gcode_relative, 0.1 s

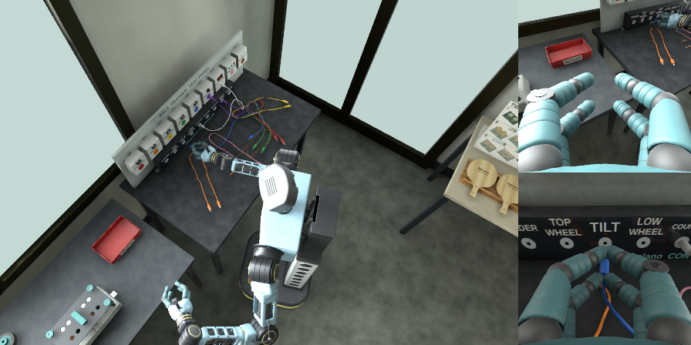R 573 -382 68, 90 -36 -26, -37 -93 0, 0, tips 19 -3 130, 19 7 131, -19 6 131, -19 -9 131. L 403 359 254, 59 -69 -43, -76 -65 0, 22, tips 19 19 131, 19 -19 131, -19 -19 131, -19 19 131. Base. Camera 64 518 1731, 8 -45 -89, -98 -22 3

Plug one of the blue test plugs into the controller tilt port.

T2 G91 G1 X0.0 Y0.0 Z0.0 A0.0 B0.0 C0.0 S22.3
